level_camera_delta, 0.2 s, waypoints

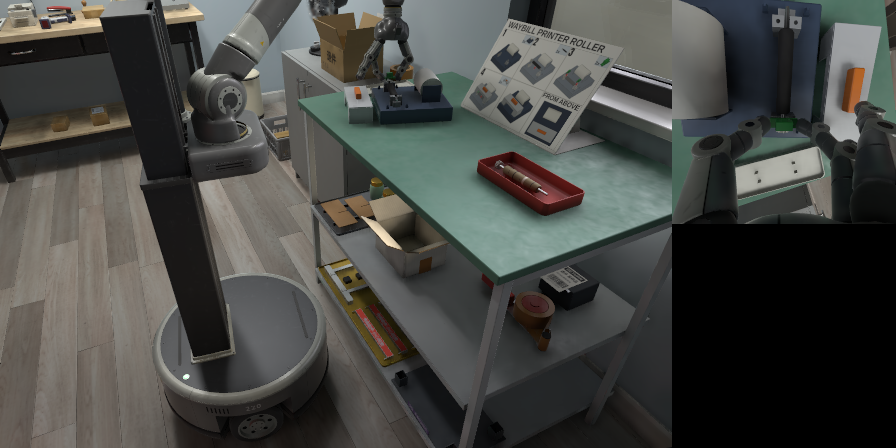R 166 486 1580, -4 98 -22, -100 -5 -6, 33, tips 0 -30 176, 30 100 175, 0 26 178, -30 99 175. Base. Camera 1478, -2 57 82, 100 3 0

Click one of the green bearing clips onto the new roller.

R500508500500499501485t500508498i500500500m500487496r500500500 B501500500
